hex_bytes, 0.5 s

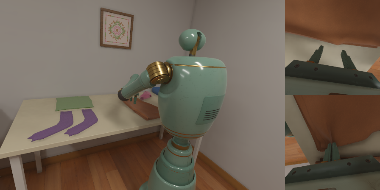R 285 533 1243, 0 100 0, -53 1 85, 2. L -36 474 1225, -1 100 1, 53 1 -85, 58. Base. Camera 564, 3 31 95, 99 -11 0

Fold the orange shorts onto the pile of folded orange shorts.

7E57FE88D800800800FFF800800800800800800785800800800
